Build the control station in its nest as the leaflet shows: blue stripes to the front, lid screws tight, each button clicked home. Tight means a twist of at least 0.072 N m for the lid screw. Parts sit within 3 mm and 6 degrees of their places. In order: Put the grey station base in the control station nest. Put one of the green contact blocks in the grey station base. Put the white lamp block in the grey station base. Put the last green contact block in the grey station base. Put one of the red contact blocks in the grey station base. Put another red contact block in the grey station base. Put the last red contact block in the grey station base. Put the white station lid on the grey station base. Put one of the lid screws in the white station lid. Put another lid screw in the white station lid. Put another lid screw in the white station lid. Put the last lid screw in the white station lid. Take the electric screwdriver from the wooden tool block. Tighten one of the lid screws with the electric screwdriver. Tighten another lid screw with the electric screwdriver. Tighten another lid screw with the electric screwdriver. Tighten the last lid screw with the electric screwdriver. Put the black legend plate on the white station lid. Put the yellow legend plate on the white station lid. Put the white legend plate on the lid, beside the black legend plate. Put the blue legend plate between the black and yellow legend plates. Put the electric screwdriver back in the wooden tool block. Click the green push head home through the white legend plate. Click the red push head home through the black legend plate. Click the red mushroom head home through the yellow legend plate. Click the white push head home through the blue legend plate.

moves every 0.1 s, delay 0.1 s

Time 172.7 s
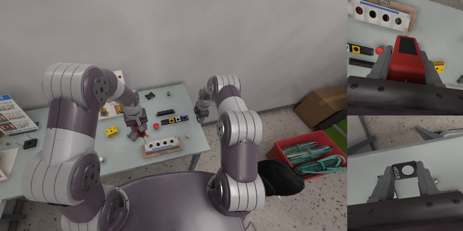C556 R535708382500600500522500403041e535595339 L452670343500600499404500471046e447557302

L547489509500502500500
L552493511501503500500
L553499511501503499500
L552505511501503499500
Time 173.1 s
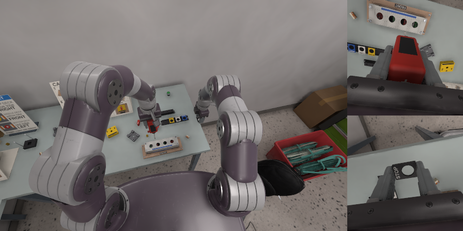C556 R535709382500600500522500403041e535595339 L469666347499600500403499474046e456557302

L549509510500503499500
L544511509500502499500
L534509507501502499500
L522505504
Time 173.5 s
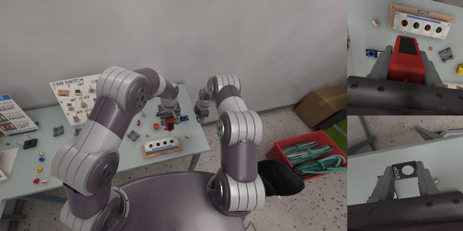C556 R535709382500600500522500403041e535595339 L490670352499600499403499477046e468564307

L510501501
L502500499
hold
hold
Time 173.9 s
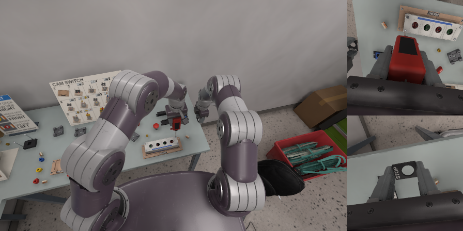C556 R535709382500600500522500403041e535595339 L496672353500600500402500479046e471567308

hold
L500498499
L499499499
L499502499
